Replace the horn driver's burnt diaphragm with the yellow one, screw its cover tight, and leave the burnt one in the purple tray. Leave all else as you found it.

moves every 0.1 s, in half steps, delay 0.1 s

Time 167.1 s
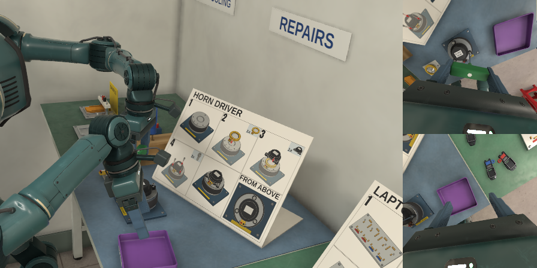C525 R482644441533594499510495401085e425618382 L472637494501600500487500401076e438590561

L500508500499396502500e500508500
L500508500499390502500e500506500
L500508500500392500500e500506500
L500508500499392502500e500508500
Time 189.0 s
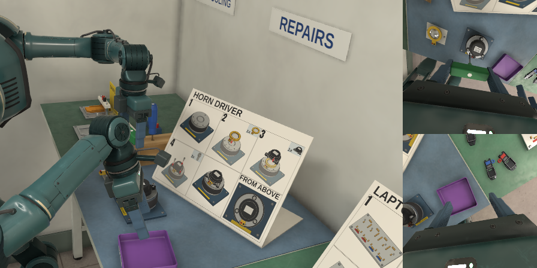C525 R482644441533594499510495401085e426618382 L466630508500600500539500408076e436589576

L498510506500610500500
L499512504500608500500
L499514502500608500500
L499514502498604499500
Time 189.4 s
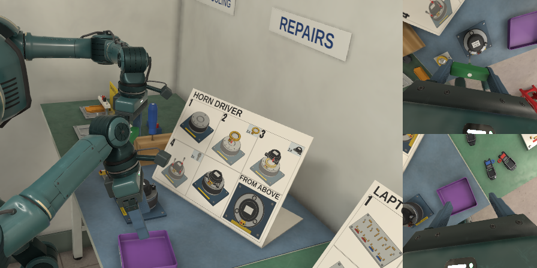C525 R482644441533594499510495401085e426618382 L465632509500600500460500408076e435590577

L499512502498586499500
L500512500500564500500e499500502
L500510500500534500500
L500508500500512500500
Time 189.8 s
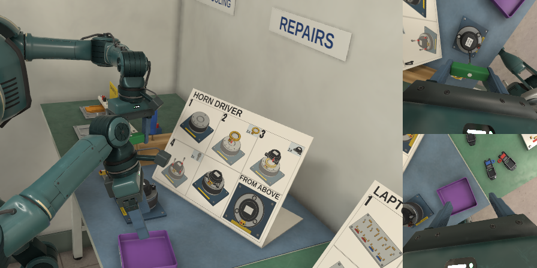C525 R482644441533594499510495401085e426618382 L465635509500600500419500442076e435591577

hold
hold
hold
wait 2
L501502498
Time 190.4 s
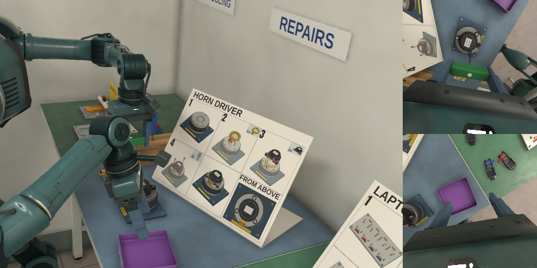C525 R482644441533594499510495401085e426618382 L465636509500600500416500446076e435591578

hold
L501504498
L500504500
L500506500
